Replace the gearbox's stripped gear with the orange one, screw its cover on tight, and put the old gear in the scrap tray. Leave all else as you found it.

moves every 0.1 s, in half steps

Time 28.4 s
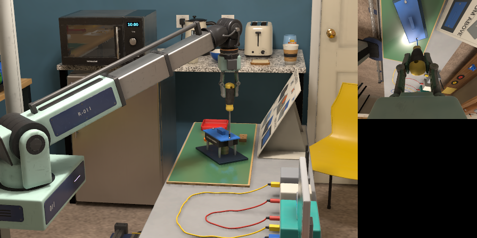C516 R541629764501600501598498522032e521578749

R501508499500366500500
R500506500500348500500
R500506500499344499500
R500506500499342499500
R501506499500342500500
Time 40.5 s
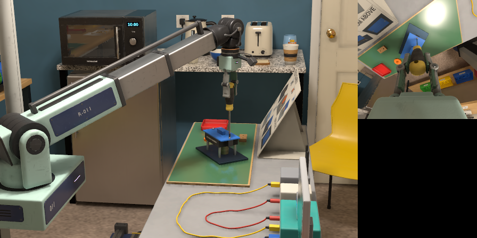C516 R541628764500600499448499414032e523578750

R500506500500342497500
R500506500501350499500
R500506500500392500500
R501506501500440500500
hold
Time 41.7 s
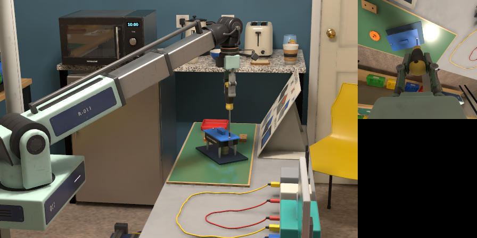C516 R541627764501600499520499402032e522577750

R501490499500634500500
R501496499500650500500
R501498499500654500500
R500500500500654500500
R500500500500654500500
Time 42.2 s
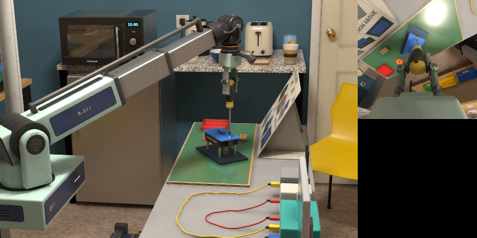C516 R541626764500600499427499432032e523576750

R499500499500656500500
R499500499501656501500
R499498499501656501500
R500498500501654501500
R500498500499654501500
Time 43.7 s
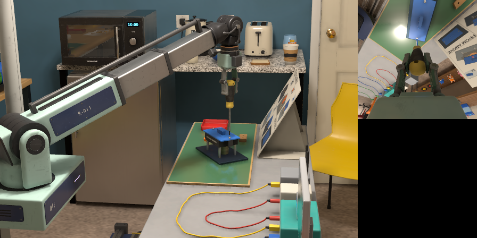C516 R541626764501600502585499553032e522576749

R500516500500606500500
R500520500500550500500
R500516500500474500500
R500508500500414500500
R500508500500374500500
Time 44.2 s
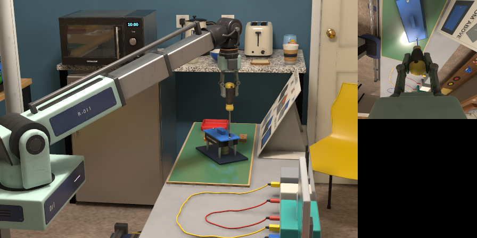C516 R541628764501600501596498529032e521578749

R500506500500356500500
R500506500500352500500
R501506499500350500500
R501506499500350500500
R501506499500350500500
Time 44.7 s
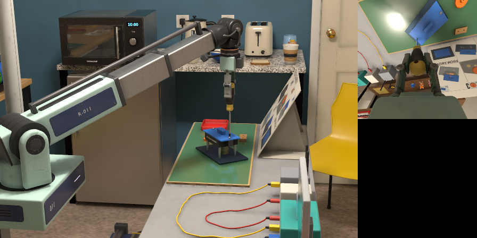C516 R541628764500600502524498597032e522578748

R500506500500352500500
R501506501499352499500
R501506501499352499500
R501506501499350499500
R503506500500350500500
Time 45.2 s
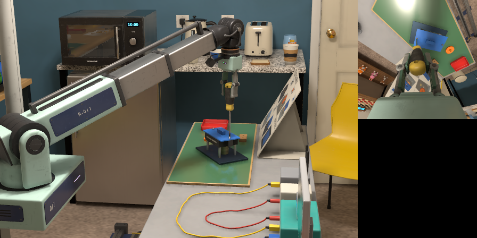C516 R541628764499600501436498577032e523578749

R503506500500350500500
R501506501500350500500
R501506501499350499500
R500506500499350499500
R500506500499352499500
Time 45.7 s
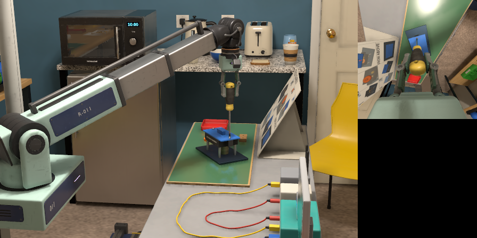C516 R541628764499600500404499471032e523578750

R500506500500352500500
R501506501499352499500
R501506501499350499500
R501506501499350499500
R500506500500350500500
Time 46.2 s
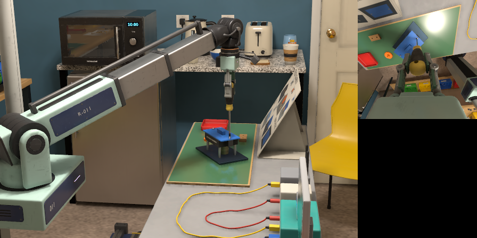C516 R541628764500600499477499403032e522578750

R500506500500358500500
R500506500500398500500
R500506500500442500500
hold
hold
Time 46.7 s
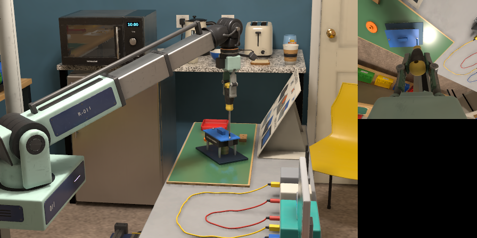C516 R541628764501600500542499409032e522578750

hold
hold
R500490500500506500500
R499476501500518500500
R497464503500556500500
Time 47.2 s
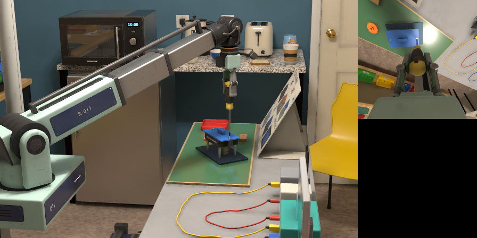C516 R541626764501600500537499407032e522577750

R495460509501596499500
R492466514501626499500
R488472522501636499500
R484478526503640500500
R483482530503640500500
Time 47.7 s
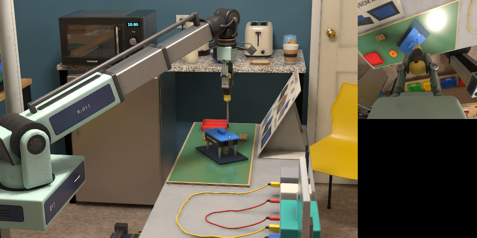C516 R539620768501600500452501413032e520571753

R483486530503640500500
R483488533501640501500
R483490533501640501500
R483490536503640500500
R483492536503640500500
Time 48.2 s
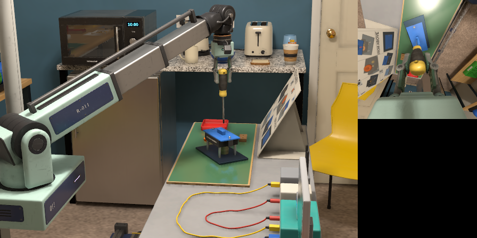C516 R535618775501600500400501494032e517569759

R483494536503640500500
R484496537503642500500
R484498537503642500500
R484500537503640500500
R486502536503640503500
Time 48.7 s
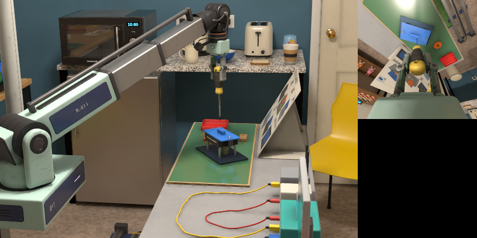C516 R532617782502600500441501581032e514568765

R486504536503640503500
R486506536503642503500
R486508536501642501500
R487510534503642500500
R490514531503640500500
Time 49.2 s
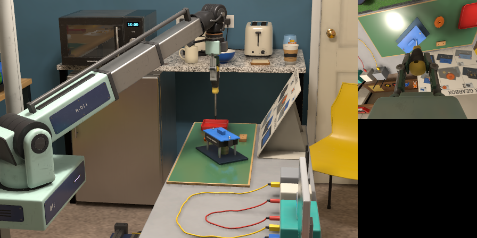C516 R529618789501600501528499596032e512569772

R490520529503640500500
R492524523503638503500
R495528517503630503500
R497528509501596501500
R499526504501558501500
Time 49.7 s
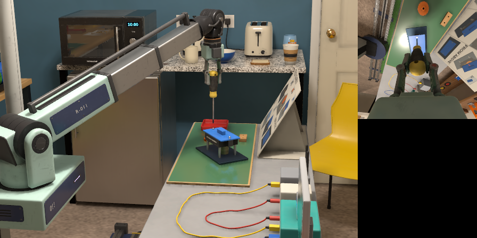C516 R528624794501600501595499530032e511574776

R499518501500526500500
R500510500
hold
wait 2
R500504500
R501508499
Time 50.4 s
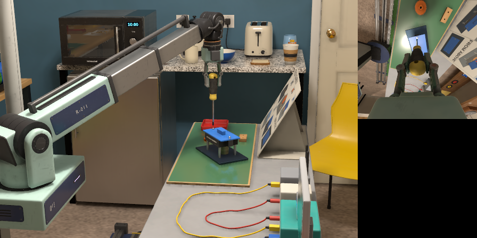C516 R528626794501600501597499523032e511576776

R501512499
R501514499
R500516500
R500516500500494500500
R500512500500452500500
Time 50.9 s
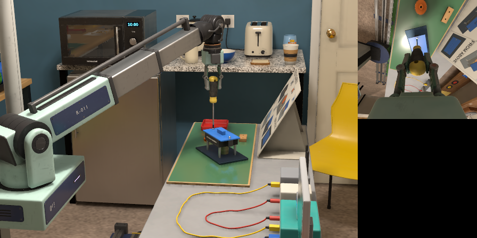C516 R528629794501600501597499524032e511579776

R500506500500404500500
R500506500499364499500
R500506500499348499500
R501506499499344499500
R501506499500344500500
